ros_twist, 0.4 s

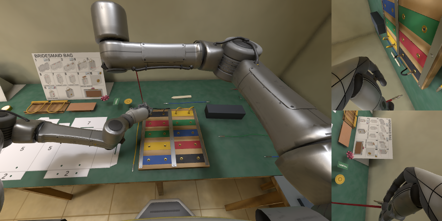R 637 121 361, 44 -40 -80, 67 74 0, 0, tips 18 43 123, 20 58 124, 7 49 68, -11 47 60. L 601 114 123, 91 18 -38, -19 98 0, 23, tips 15 -23 122, 17 -77 124, 6 -47 80, -11 -44 71. Base. Head -2 49. Camera 134 -1 629, 66 -3 -75, -4 -100 0

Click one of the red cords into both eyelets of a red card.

right_twist: {linear: {x: 0.000, y: 0.000, z: 0.000}, angular: {x: 0.00, y: 0.00, z: 0.00}}
right_gripper: {position: 0.000}
right_thumb: {thumb_x: 0.000, thumb_y: 0.000, thumb_z: 0.000}
right_index: {index_x: 0.000, index_y: 0.000, index_z: 0.000}
right_middle: {middle_x: 0.000, middle_y: 0.000, middle_z: 0.000}
right_ring: {ring_x: 0.000, ring_y: 0.000, ring_z: 0.000}
left_twist: {linear: {x: 0.000, y: 0.000, z: 0.000}, angular: {x: 0.00, y: 0.00, z: 0.00}}
left_gripper: {position: 0.023}
left_thumb: {thumb_x: 0.000, thumb_y: 0.000, thumb_z: 0.000}
left_index: {index_x: 0.000, index_y: 0.000, index_z: 0.000}
left_middle: {middle_x: 0.000, middle_y: 0.000, middle_z: 0.000}
left_ring: {ring_x: 0.000, ring_y: 0.000, ring_z: 0.000}
cmd_vel: {linear: {x: 0.000, y: 0.000}, angular: {z: 0.000}}
head: {pan: 0.00, tilt: 0.00}
